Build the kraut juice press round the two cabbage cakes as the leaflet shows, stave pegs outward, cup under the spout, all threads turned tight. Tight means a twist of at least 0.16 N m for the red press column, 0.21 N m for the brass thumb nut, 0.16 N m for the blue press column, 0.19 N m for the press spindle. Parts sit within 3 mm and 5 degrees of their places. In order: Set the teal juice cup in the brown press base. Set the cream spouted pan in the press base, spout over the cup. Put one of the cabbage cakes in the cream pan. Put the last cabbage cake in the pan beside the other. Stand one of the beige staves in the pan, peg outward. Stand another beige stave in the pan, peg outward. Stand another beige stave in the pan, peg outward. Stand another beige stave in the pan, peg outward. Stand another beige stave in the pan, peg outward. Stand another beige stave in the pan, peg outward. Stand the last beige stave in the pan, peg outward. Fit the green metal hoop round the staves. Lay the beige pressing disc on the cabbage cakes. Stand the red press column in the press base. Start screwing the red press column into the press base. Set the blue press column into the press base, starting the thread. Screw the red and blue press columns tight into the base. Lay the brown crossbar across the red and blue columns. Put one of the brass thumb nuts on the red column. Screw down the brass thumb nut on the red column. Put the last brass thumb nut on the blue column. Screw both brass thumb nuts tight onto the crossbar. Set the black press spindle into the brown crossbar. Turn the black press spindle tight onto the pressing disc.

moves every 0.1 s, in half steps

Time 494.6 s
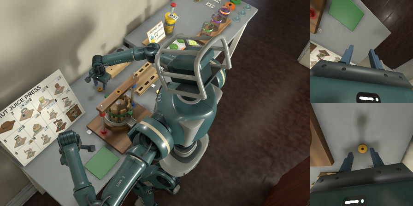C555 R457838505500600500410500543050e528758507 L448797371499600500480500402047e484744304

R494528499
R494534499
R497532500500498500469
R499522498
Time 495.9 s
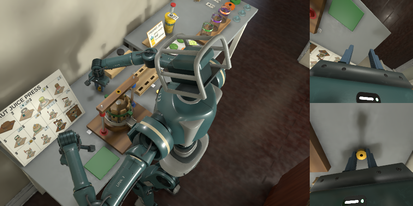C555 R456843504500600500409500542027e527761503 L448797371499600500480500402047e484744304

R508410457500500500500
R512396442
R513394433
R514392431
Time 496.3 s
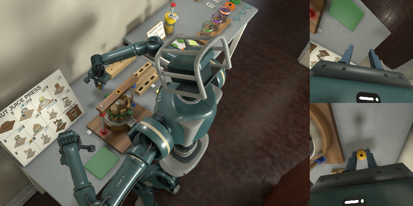C555 R458826494500600501409500542027e529748511 L448797371499600500480500402047e484744304

R515392429
R516394427500500500500
R514396425
R515398422
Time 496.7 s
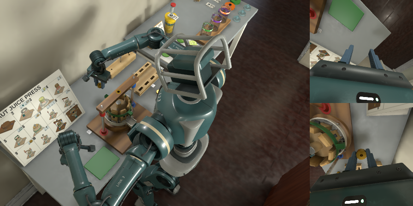C555 R462803480500600501409500542027e529735511 L448797371499600500480500402047e484744304

R517402418e489440475
R519408417
R518412413
R519426404
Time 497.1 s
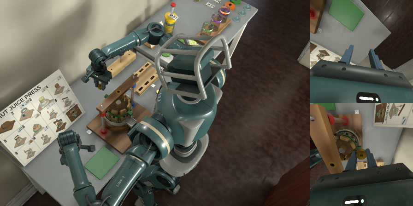C555 R466780460500600501409500542027e526724505 L448797371499600500480500402047e484744304

R522444397498500501500
R524466393
R522482397
R516496421
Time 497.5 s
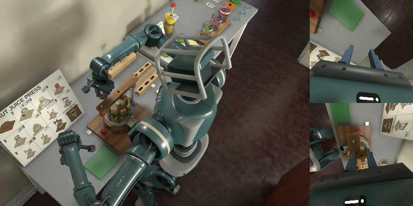C555 R471772438500600501409500542027e522718494 L448797371499600500480500402047e484744304

R509502451
R505502479
R501500494
hold
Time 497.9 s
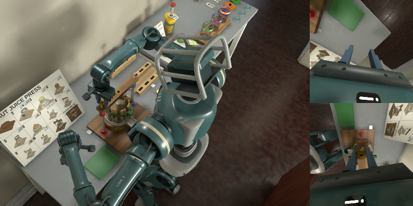C555 R473772431500600500409500542027e520718490 L448797371499600500480500402047e484744304

hold
R498502501
R497504500
R496510501
R494514499
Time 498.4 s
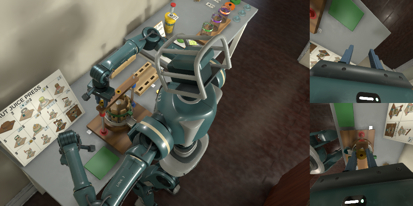C555 R472773431500600500409500542027e520719490 L448797371499600500480500402047e484744304

R496520501
R497522500
R498518501
R500510500
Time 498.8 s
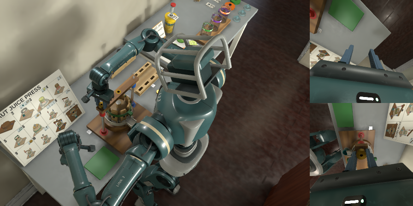C555 R471777431500600500409500542027e520721490 L448797371499600500480500402047e484744304

hold
R500506500
hold
hold
R500506500500500500519
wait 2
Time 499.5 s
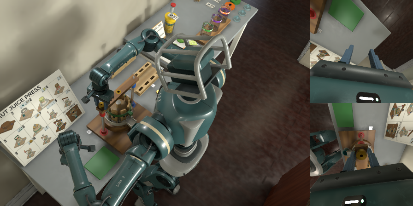C555 R471778431500600500409500542035e519721490 L448797371499600500480500402047e484744304

hold
hold
hold
L501498504500492500504
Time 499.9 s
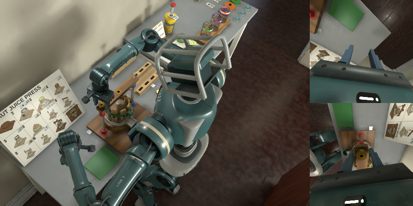C555 R471778431500600500409500542046e519721490 L448797371499600500481500402047e484744304

L503494510502480499500
R501492502 L508486521502458499500
R501478502 L513478535500432500500
R510464510500498500504 L519472546499414498500
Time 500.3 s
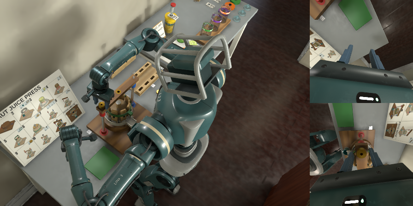C555 R472775432500600500409500542046e520720490 L450793376500600500518500402051e480743306

R526454525500496500500 L519468550502406499500
R547460547500490500500 L521466552502402499500
R567478568500486500500 L521466552502400499500
R580494582500484500500 L519468553502400499500
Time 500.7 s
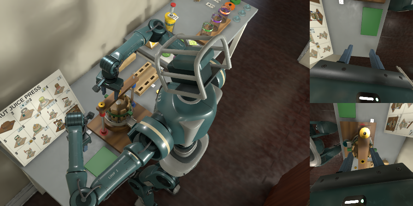C555 R481769441500600500407500536050e526716501 L453787386500600500572500430051e472738313

R585500589502484499500 L519468553502400499500e462468540
R587502588500484497500 L519468550502400499500e463462544
R588504587500482497500 L519468550500400500500
R588506587502482499500 L519468550502402499500
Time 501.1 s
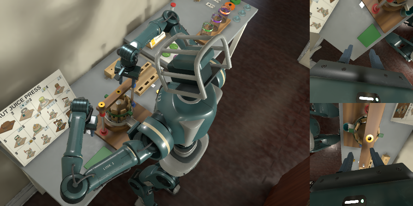C555 R501769462500600500403500523050e542717521 L458779398500600500600500504051e463731322

R588506589502482499500e603512573 L521466552502400499500
R588506589499484498500e613518566 L519468550502400499500
R588506589499484498500e621522557 L519468550500400500500
R584516585500484497500 L519470553502400499500e481454551
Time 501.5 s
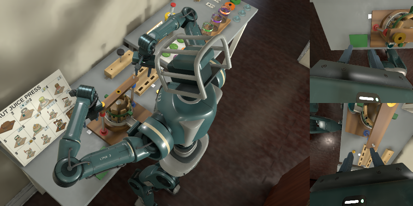C555 R519770480499600500401499511050e566721535 L462772409500600500572500570051e457724333

R578534576502484499500 L521472552502402499500
R566558566502486499500 L519478550502402499500
R551584552500490497500 L519488550502400499500
R540602540500492497500 L518494551502400499500e492464553
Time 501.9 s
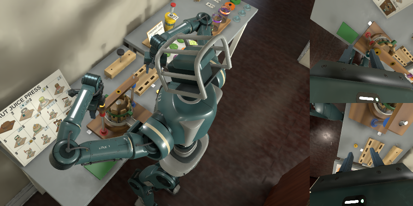C555 R532784493500600500400500502050e588731541 L467769420500600500508500600051e454715344

R533612535502494499500 L518498551500402497500e496462555
R532614534502494499500 L519500550502402499500e499464556
R532616534502494499500 L518502549500406500500e499468553
R531614532500494500500 L514502539500424500500
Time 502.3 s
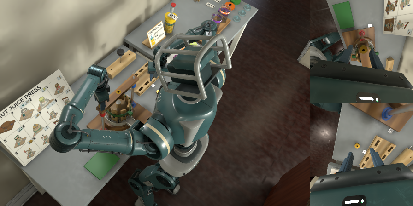C555 R538805499500600500400500498050e600742541 L470769429500600500449500586051e454707356

R531614532500494500500 L509504526502448499500
R531610529501494502500 L505504514502470499500
R530606528501494502500e521526492
R523586525e509514496
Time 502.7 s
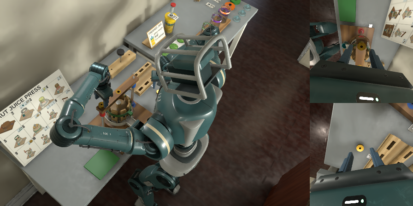C555 R545832506500600500400500493050e607749539 L471769433500600500428500570051e454706360

R515560517500498500500e503512498 L500500500
R509532508
R502512503
hold
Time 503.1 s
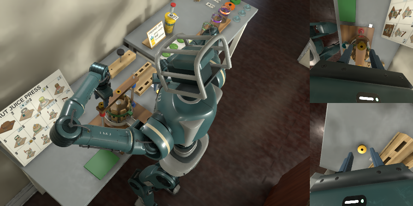C555 R546838508500600500400500493050e607750539 L471769433500600500429500570051e454705360

hold
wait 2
R500502500500498500500 L500502500
R500508500500496500500 L500508500
R499518498502496499500 L500518500
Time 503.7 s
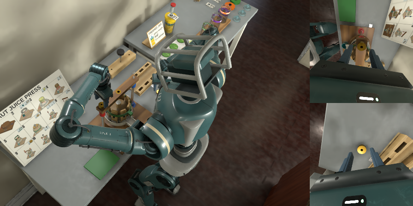C555 R546839508500600500400500491050e607751539 L471770433500600500429500570051e453706360

R499526498502496499500 L498526501
R500530500500496500500 L497530500
R498530501500496500468 L499530498500500500468
R500524500 L500524500
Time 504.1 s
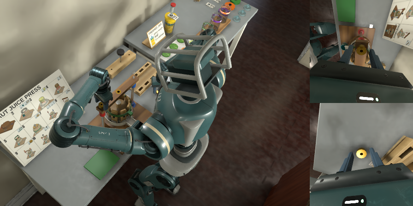C555 R546844507500600501401500488049e604753539 L471776433500600500429500570049e452708361

R500514500 L500514500
hold
hold
hold
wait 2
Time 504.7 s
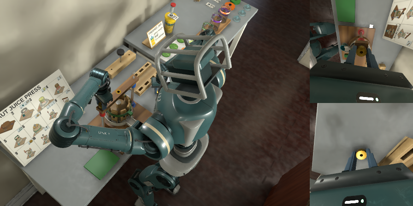C555 R546846507500600501401500488029e604754539 L471778433500600500429500570029e452709361

R499486498500498500500 L500500500500548500500
R495466496498494501500 L500500500498594501500
R486436491500482500500 L500500500498616501500e494512499
R477412482500470500500 L500500500498616501500
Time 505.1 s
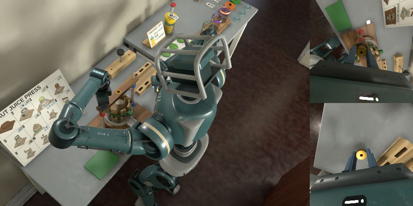C555 R545841507500600500401500485029e605752539 L471778433500600500465500594029e451711361

R468396476500458500500 L500500500498618501500
R464390474499452498500e469460508 L500500500500616500500
R462388471499448498500 L500500500500618500500
R462388471499448498500 L500500500500618503500e496510501
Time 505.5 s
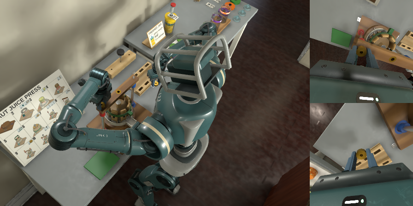C555 R538816501500600500413500450029e600744541 L471778433501600500556500583029e450715361

R462388471499446498500 L500500500500618503500
R462388471500446500500 L500500500500618503500
R462390471500446500500 L499502498498618501500e497512500
R459392471500444500500 L499502498498618501500
